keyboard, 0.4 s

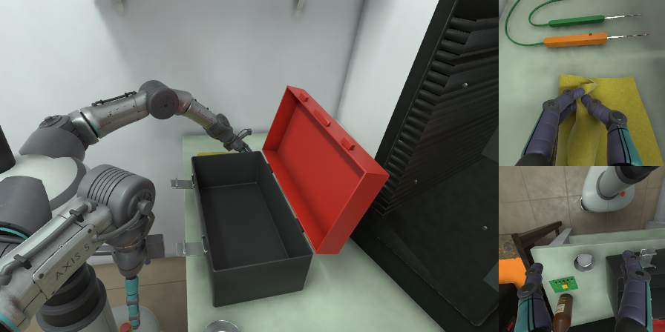R -131 413 272, 0 100 0, -18 0 98, 83, tips 0 -50 96, 8 49 97, -8 49 97. L 40 604 924, 64 74 21, 13 16 -98, 0, tips 0 4 95, 8 -3 97, -8 -4 96. Camera 634, 4 57 82, 100 -6 0

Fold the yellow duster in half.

L> a1 f1 z4 thumb 0 40 25 index 0 -39 18 middle 0 -36 16
